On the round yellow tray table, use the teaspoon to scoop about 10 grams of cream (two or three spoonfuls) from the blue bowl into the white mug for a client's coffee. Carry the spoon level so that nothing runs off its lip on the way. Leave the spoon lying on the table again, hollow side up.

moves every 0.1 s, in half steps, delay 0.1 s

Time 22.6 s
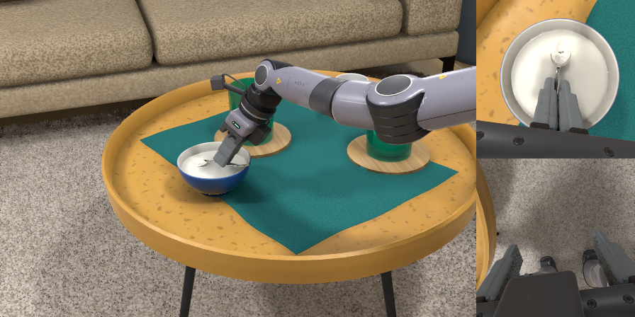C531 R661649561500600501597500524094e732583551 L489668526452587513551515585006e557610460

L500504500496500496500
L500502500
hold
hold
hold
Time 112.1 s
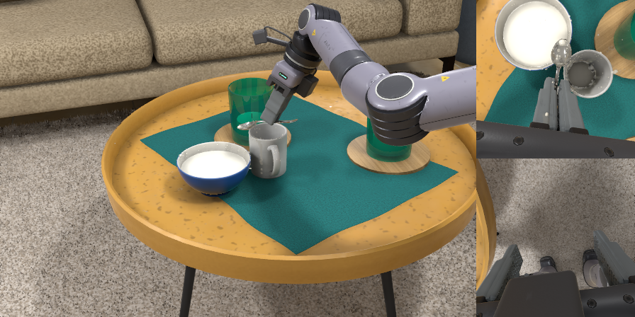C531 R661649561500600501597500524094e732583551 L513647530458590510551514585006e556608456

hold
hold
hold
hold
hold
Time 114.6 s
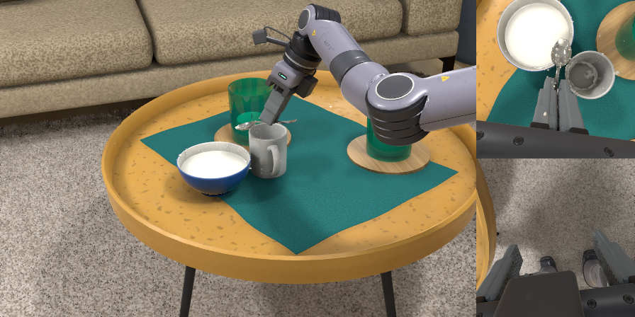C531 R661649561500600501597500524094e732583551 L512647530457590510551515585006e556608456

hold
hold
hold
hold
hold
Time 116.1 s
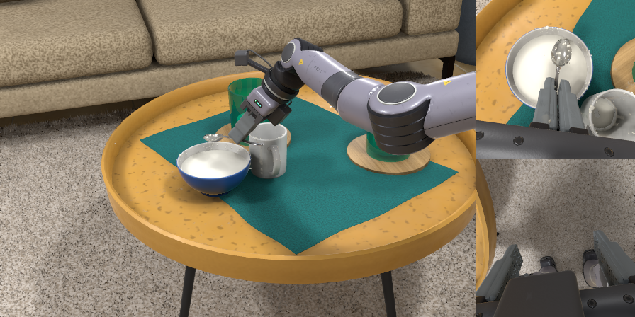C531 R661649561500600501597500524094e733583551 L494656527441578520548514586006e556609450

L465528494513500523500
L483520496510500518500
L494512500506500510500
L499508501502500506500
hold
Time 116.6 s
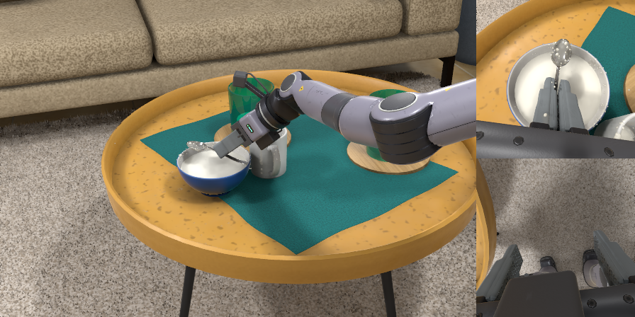C531 R661649561500600501597500524094e732583551 L488662526430566527546513588006e557611447

hold
hold
hold
hold
hold
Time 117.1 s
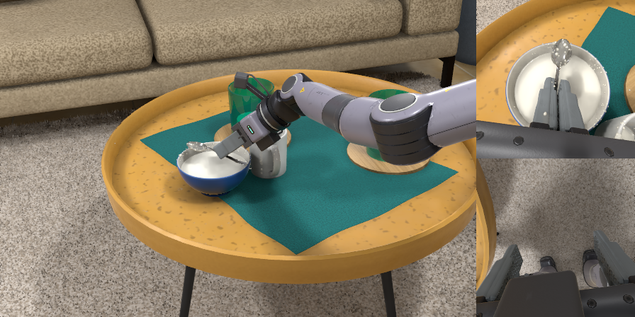C531 R661649561500600501597500524094e732583551 L488662526429566527546514588006e557612447

hold
hold
hold
hold
hold
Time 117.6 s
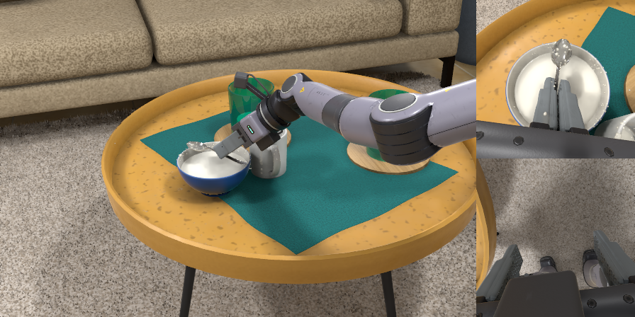C531 R661649561500600501597500524094e732583551 L488662526429566527546514588006e557611447

hold
hold
hold
L501498499497500497500
L501496499495500491500
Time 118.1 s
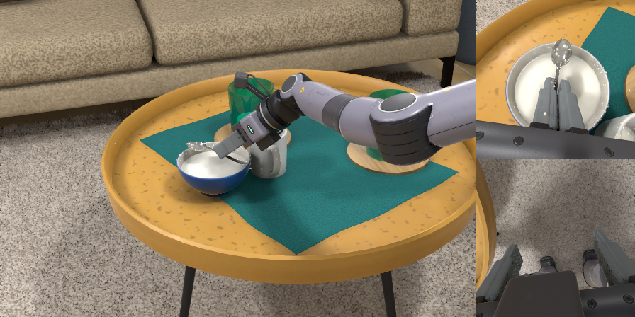C531 R661649561500600501597500524094e732583551 L488662526430566527546514588006e557611447

L501492499490500482500
L503490497486500475500
L504488499482500471500
L503494500481500469500
L503508500485500474500
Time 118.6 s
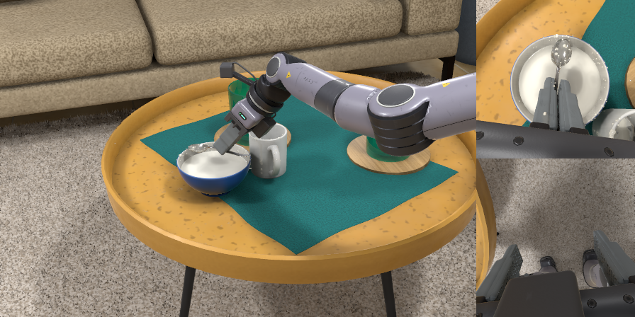C531 R661649561500600501597500524094e732583551 L489659526444581518549515586006e557611453

L503522500488500481500
L501534499492500488500
L500538500
L499534499499500499500
L500522500499500499500
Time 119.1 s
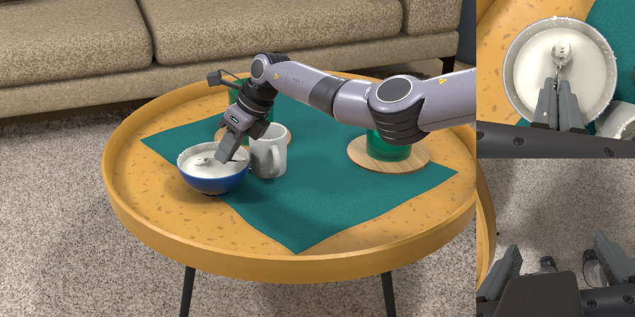C531 R661649561500600501597500524094e732583551 L489666526455589511551515585006e559612463

L500510500
hold
hold
hold
L499488499509498519500
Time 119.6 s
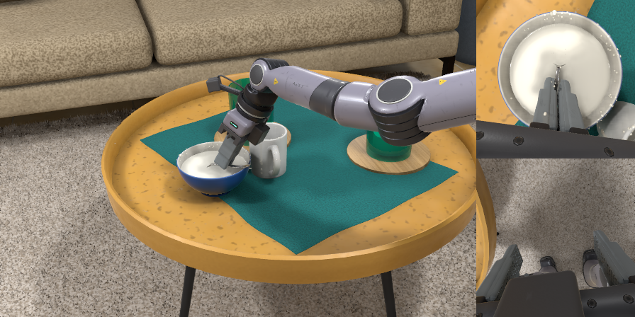C531 R661649561500600501597500524094e732583551 L489668526456589511551515585006e559613465

L500476497520498538500
L504470499524502543500
L506474500522502537500
L504480502517502528500
L501490501510500515500
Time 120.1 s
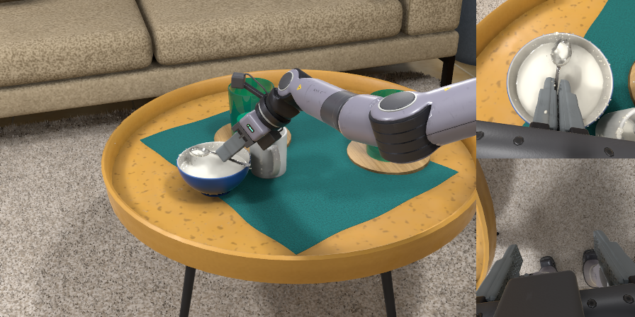C531 R661649561500600501597500524094e732583551 L490663525432570524546515587006e557612449

L500494500504500507500
L503498500501500504500
L507496502500500506500
L515492502
L524486503
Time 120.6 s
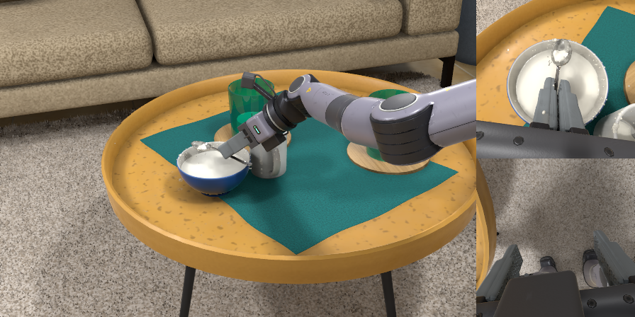C531 R661649561500600501597500524094e732583551 L491661526427564526545516588006e557611446

L537478505499500499500
L546476507
L559476512499500496500
L563482517
L567486521499500496500
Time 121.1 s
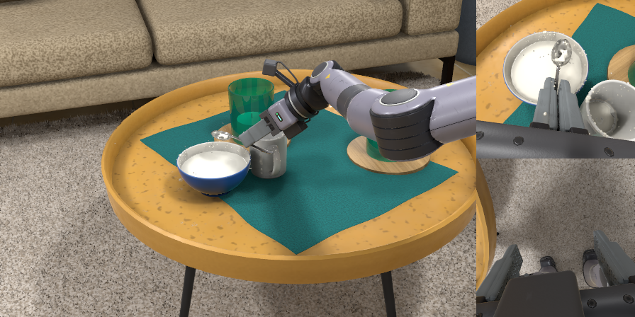C531 R661649561500600501597500524094e732583551 L503656527429565525546516588006e556608444

L568492523500500494500
L568496525502500496500
L561498526503500497500
L551502524
L541500520501500499500
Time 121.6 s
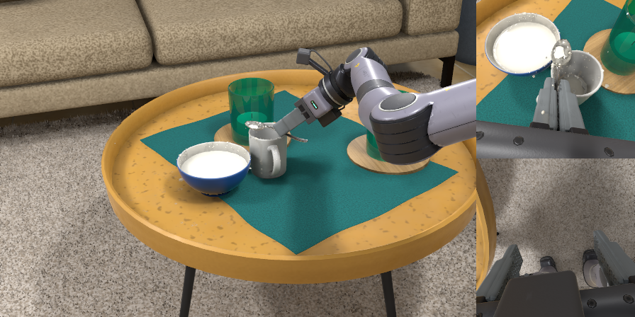C531 R661649561500600501597500524094e732583551 L519654533430567526546513588006e557611446

L530500516
L522500513500500497500
L512500508499500493500
L505500503500500482500
L500496500502498466500
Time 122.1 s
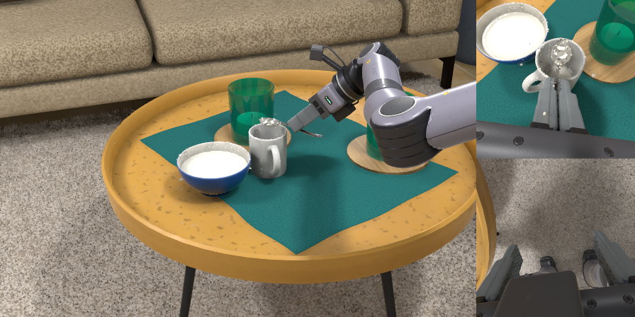C531 R661649561500600501597500524094e732583551 L526654537433570526546512588006e558614450

L499494501504498454500
L499494501506496449500
L497494503504492451500
L497494503504490451500
L497494505502490451500
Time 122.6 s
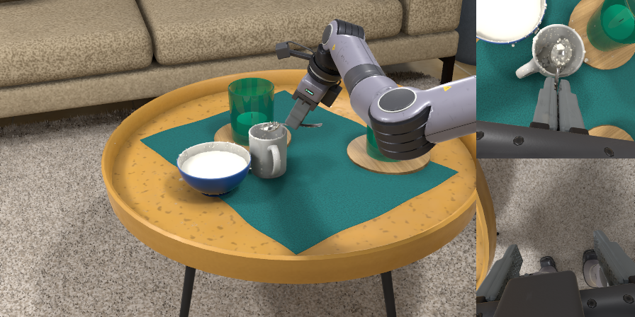C531 R661649561500600501597500524094e733583551 L525653537465590526543490590006e557611451

L496494504503488452500
L497494505503488458500
L496496504502490469500
L498498504500494482500
L499498501499496493500
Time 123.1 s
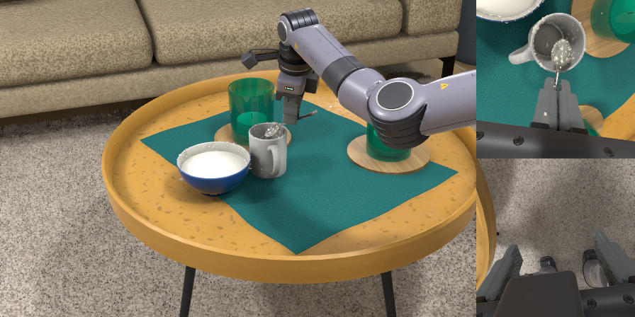C531 R661649561500600501597500524094e732583551 L524652538497596526528475593006e558612460

L500500500
hold
hold
hold
hold
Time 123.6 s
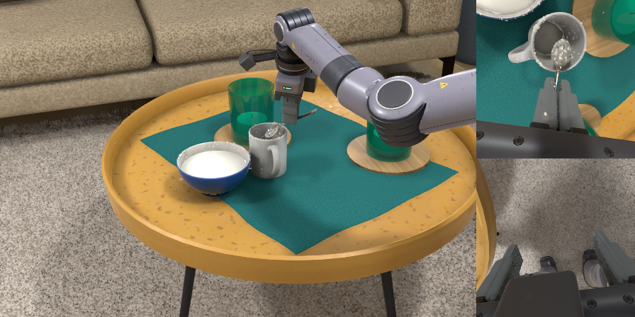C531 R661649561500600501597500524094e732583551 L524651538498597526527475593006e558612461

L499500499
hold
L497498500
hold
L500500500
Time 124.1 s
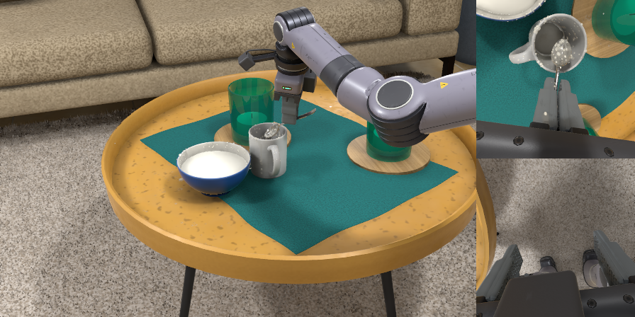C531 R661649561500600501597500524094e732583551 L523651538498597526527475593006e558612461

hold
hold
hold
hold
L500498500498502504500
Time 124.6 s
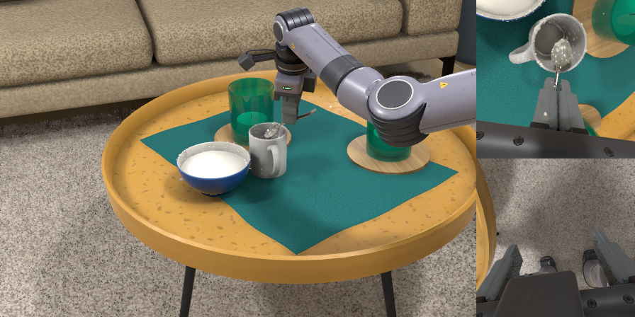C531 R661649561500600501597500524094e732583551 L524651538498597526527475593006e558612461

L501496499497506508500
L504494499493510517500
L504492499490514522500
L503492497487516528500
L498490494485516529500
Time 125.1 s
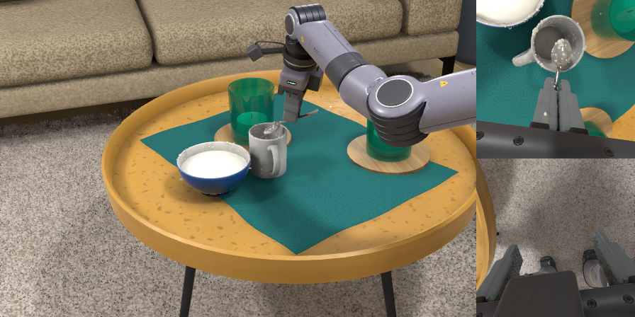C531 R661649561500600501597500524094e732583551 L524650538487597521537485592006e558611461

L485490486485514529500
L467490478485514529500
L452490470488514529500
L448492468488512526500
L458494473489508521500
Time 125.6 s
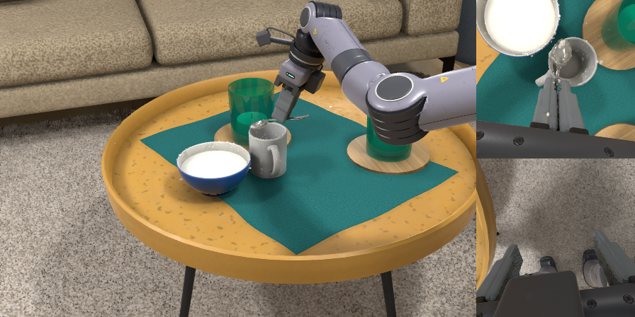C531 R661649561500600501597500524094e732583551 L517648533464593513549507587006e557609458

L473498481493504514500
L486498491
hold
L500500500500500500500
hold
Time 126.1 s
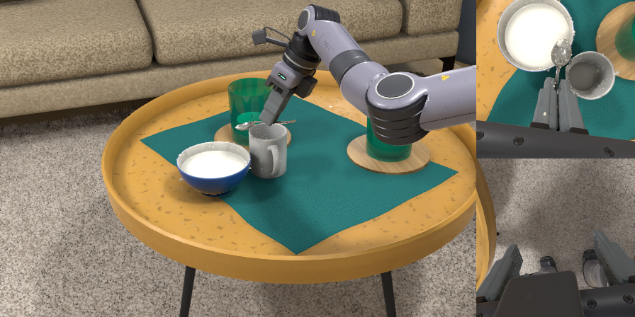C531 R661649561500600501597500524094e732583551 L512647530457590510551515585006e556607455

L499500501
L492504499501500504500
L479508497504500507500
L459518493508500512500
L440526489510500518500
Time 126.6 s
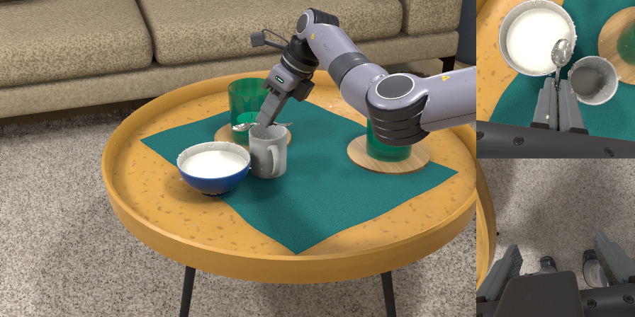C531 R661649561500600501597500524094e732583551 L510648529455589511551515585006e556607454

L427534487513500523500
L423538485515500526500
L431538489517500525500
L444534491517502525500
L466526495513500523500
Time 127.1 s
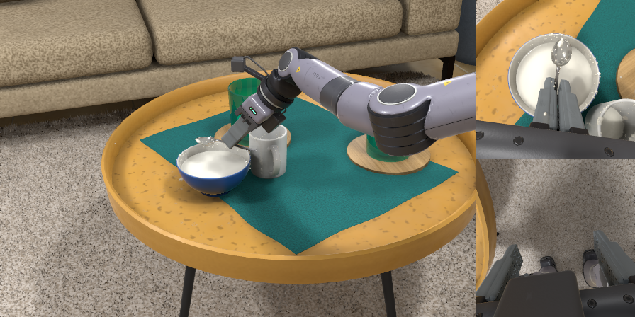C531 R661649561500600501597500524094e733583551 L491658526438575522547514587006e556609449

L483520496510500518500
L496514501506500510500
L499508501502500506500
L501504501
L500502500501500501500
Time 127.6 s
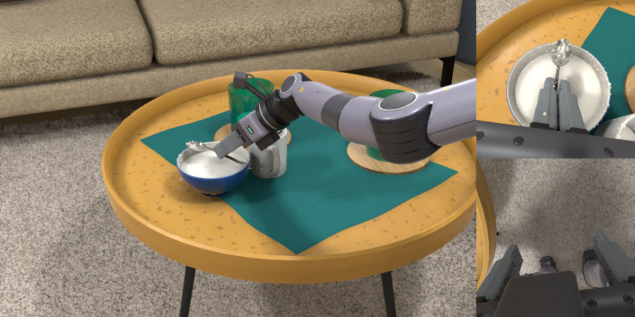C531 R661649561500600501597500524094e732583551 L488662526429566527546514588006e557611447

hold
hold
L500498500
hold
hold
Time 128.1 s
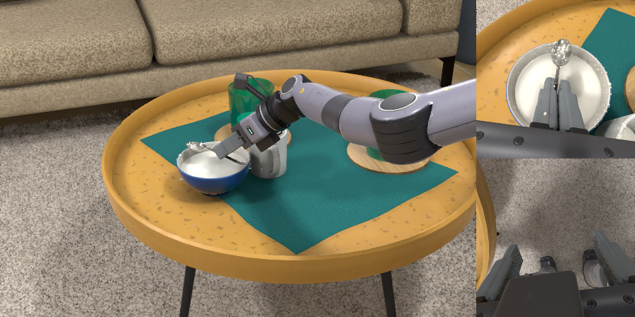C531 R661649561500600501597500524094e732583551 L488662526429565527546513588006e557611447

L501498501
hold
hold
hold
L501498499496500496500
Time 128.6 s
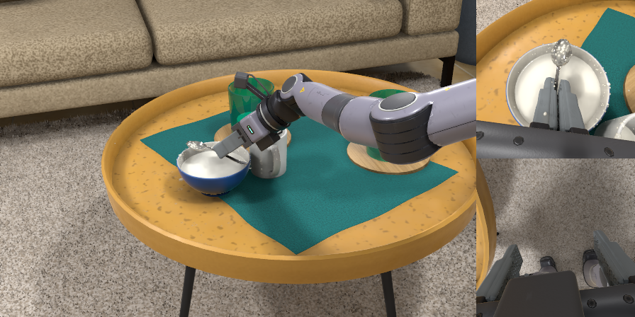C531 R661649561500600501597500524094e732583551 L488662526429565527546513588006e557611447

L501496499494500490500
L501492499490500482500
L503490497484498476500
L503488497482498471500
L503494500481500469500
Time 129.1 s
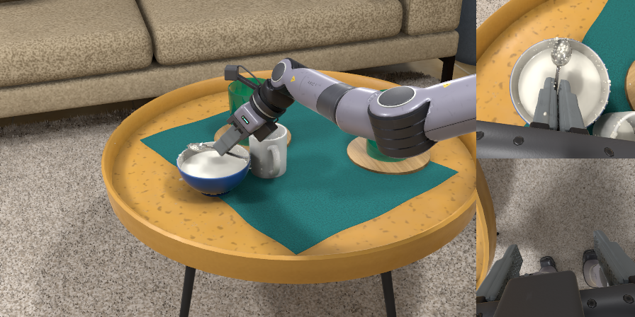C531 R661649561500600501597500524094e732583551 L488660526437575522547515587006e556610450

L501506499485500474500
L503522500488500481500
L501534499494500490500
L501540501498500494500
L500534500497500497500
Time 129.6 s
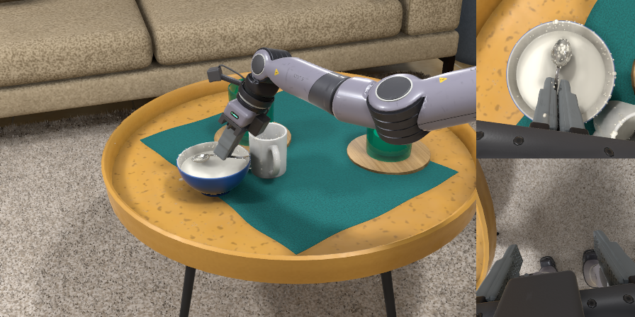C531 R661649561500600501597500524094e732583551 L489664526454588511550515585006e558611462

L500522500
hold
L499502499
hold
hold
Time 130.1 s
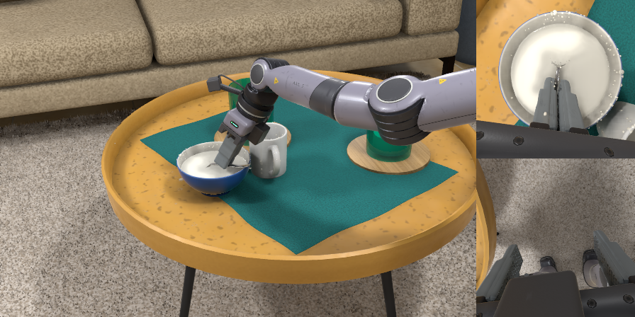C531 R661649561500600501597500524094e732583551 L489668526455589511551515585006e559613465

hold
L500500500
hold
L499494499505500509500
L499482499515500526500
